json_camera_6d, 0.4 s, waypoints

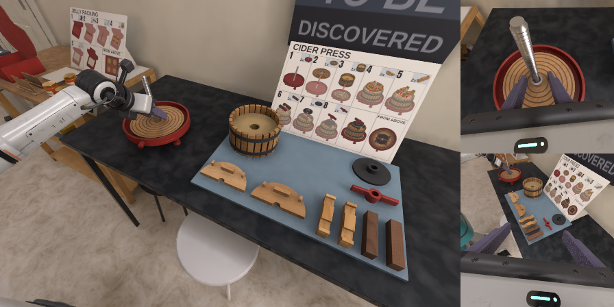R 469 71 143, -45 -4 89, 86 -29 42, 128. L -260 -136 706, 15 5 99, 98 16 -15, 50. Base. Head 12 46. Camera 493, 0 -70 -72
{"right": {"position": [0.469, 0.071, 0.143], "rotation": [-0.239, -0.958, -0.159, 0.860, -0.285, 0.423], "gripper": 0.128}, "left": {"position": [-0.260, -0.136, 0.706], "rotation": [0.163, -0.986, 0.022, 0.975, 0.158, -0.155], "gripper": 0.050}, "base": [0.000, 0.000, 0.000], "head": [0.209, 0.802]}

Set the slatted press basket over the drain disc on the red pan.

{"right": {"position": [0.437, 0.012, 0.200], "rotation": [-0.175, -0.974, -0.145, 0.915, -0.215, 0.341], "gripper": 0.060}, "left": {"position": [-0.266, -0.138, 0.664], "rotation": [0.162, -0.986, 0.023, 0.975, 0.157, -0.155], "gripper": 0.050}, "base": [0.000, 0.000, 0.000], "head": [0.207, 0.802]}
